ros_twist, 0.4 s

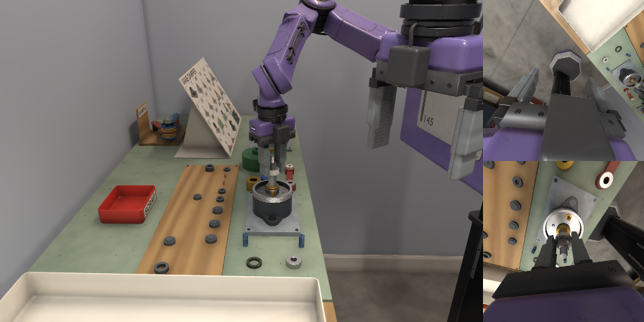R 443 -154 117, -1 0 -100, -93 -37 1, 31. L 374 282 333, 0 0 -100, 38 -92 0, 94. Base. Camera 616 648 500, -11 -91 -41, -99 14 -3

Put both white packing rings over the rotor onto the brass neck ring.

right_twist: {linear: {x: 0.000, y: 0.000, z: -0.044}, angular: {x: 0.00, y: 0.00, z: 0.00}}
right_gripper: {position: 0.022}
left_twist: {linear: {x: 0.000, y: 0.000, z: 0.000}, angular: {x: 0.00, y: 0.00, z: 0.00}}
left_gripper: {position: 0.094}
cmd_vel: {linear: {x: 0.000, y: 0.000}, angular: {z: 0.000}}
